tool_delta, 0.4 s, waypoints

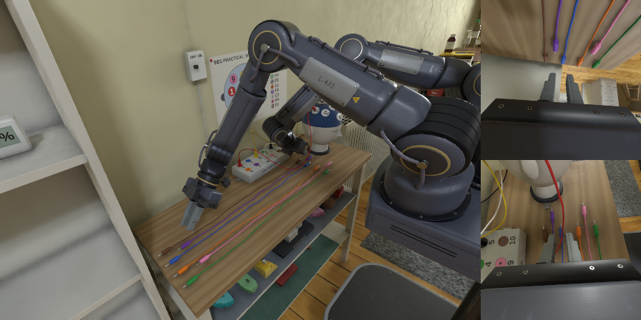R 201 486 866, 52 70 49, 68 0 -73, 18. L -195 486 505, -48 74 -46, 71 3 -70, 18. Base. Camera 577, -5 50 86, 100 9 0

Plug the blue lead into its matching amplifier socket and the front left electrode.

R475501532500505500500 L504508549501489505500
